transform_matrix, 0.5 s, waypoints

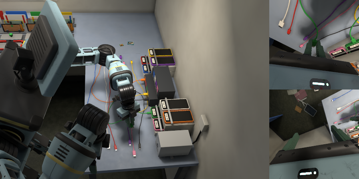R 420 -248 382, 0 0 -100, 0 100 0, 110. L 526 91 83, 17 -19 -97, 75 66 0, 15. Base. Camera 523 -656 1184, 0 67 -74, 100 7 7
right matrix: -1.000 -0.001 0.003 0.420 -0.001 1.000 0.003 -0.248 -0.003 0.003 -1.000 0.382; gripper: 0.110
left matrix: -0.643 0.748 0.168 0.526 0.723 0.664 -0.192 0.091 -0.255 -0.002 -0.967 0.083; gripper: 0.015
base: 0.000 0.000 0.000

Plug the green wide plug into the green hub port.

right matrix: -1.000 -0.001 0.003 0.420 -0.001 1.000 0.002 -0.249 -0.003 0.002 -1.000 0.382
left matrix: -0.936 0.252 0.245 0.539 0.244 0.968 -0.064 0.261 -0.254 0.000 -0.967 0.097; gripper: 0.000
